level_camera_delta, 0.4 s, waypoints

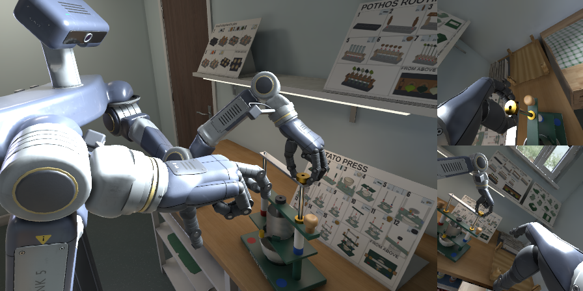R 2 235 328, 35 90 26, 81 -43 39, 96, tips 15 -12 123, 24 105 124, 7 106 126, -10 40 66, -21 39 60. L 186 324 593, -1 100 0, -77 -1 63, 29, tips 11 -26 124, 24 -70 125, 6 -69 125, -10 -41 56, -22 -42 51. Base. Camera 675, -2 37 93, 100 6 0

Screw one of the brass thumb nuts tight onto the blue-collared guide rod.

R501500501500500500499t500500500i500500500m500500500r500500499l500500500 L500500501500390500491t504492499i499503499m500503499r500501508l501502507 B500500500
